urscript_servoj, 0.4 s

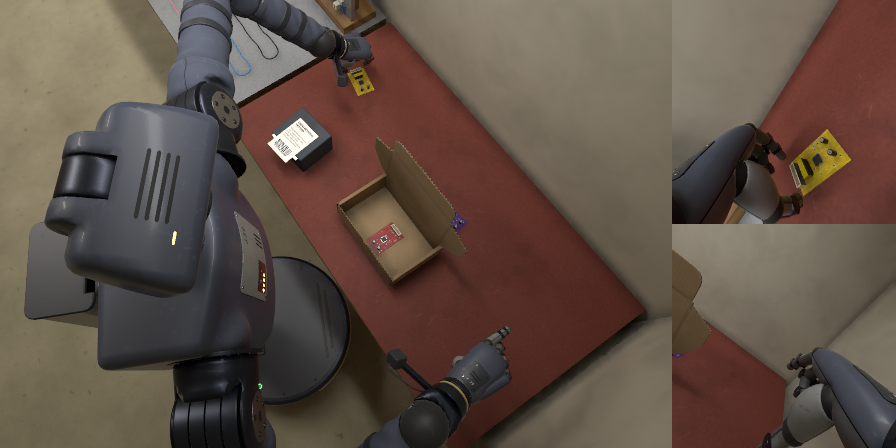R joints 4 35 -7 131 39 -60 4, 494 -186 244, 37 20 -91, 80 42 42, 72, tips 15 -12 123, 15 105 124, 6 44 75, -10 40 66, -22 39 60. L joints 27 86 -76 85 12 -20 78, 392 638 33, -4 26 -97, -97 -23 -2, 30, tips 15 -15 124, 15 -78 125, 6 -43 74, -10 -41 66, -21 -39 59. Torso joints 773. Base. Camera 251 -186 1115, 1 31 -95, 99 -15 -4
servoj([0.0673, 0.6119, -0.1135, 2.2800, 0.6858, -1.0510, 0.0646]) # right
rq_move(64) # right
set_thumb([0.015, -0.012, 0.123]) # right
set_index([0.015, 0.105, 0.124]) # right
set_middle([0.006, 0.044, 0.075]) # right
set_ring([-0.010, 0.040, 0.066]) # right
set_little([-0.022, 0.039, 0.060]) # right
servoj([0.4744, 1.5016, -1.3328, 1.4867, 0.2148, -0.3429, 1.3574]) # left
rq_move(174) # left
set_thumb([0.015, -0.015, 0.124]) # left
set_index([0.015, -0.078, 0.125]) # left
set_middle([0.006, -0.043, 0.074]) # left
set_ring([-0.010, -0.041, 0.066]) # left
set_little([-0.021, -0.039, 0.059]) # left
set_torso([0.773])
set_base([0.000, 0.000, 0.0000])

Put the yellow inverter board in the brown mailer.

set_index([0.015, 0.106, 0.124]) # right
set_little([-0.021, 0.039, 0.060]) # right
servoj([0.4453, 1.4630, -1.3241, 1.4480, 0.1305, -0.3424, 1.4312]) # left
rq_move(198) # left
set_thumb([0.015, -0.022, 0.124]) # left
set_index([0.015, -0.071, 0.125]) # left
set_ring([-0.010, -0.041, 0.065]) # left
set_base([0.000, 0.000, 0.0003])
